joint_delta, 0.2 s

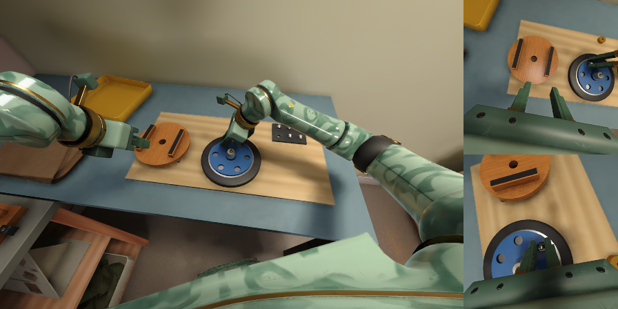R joints 57 33 -55 104 -145 90 -36, 521 -78 57, 22 45 -87, 90 -43 0, 17. L joints 132 46 -125 132 87 -61 -97, 471 153 175, 44 -21 -87, -43 -90 0, 39. Torso joints 276. Camera 162 -17 500, 55 -13 -82, -23 -97 0

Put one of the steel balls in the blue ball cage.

R498500500498500497499511
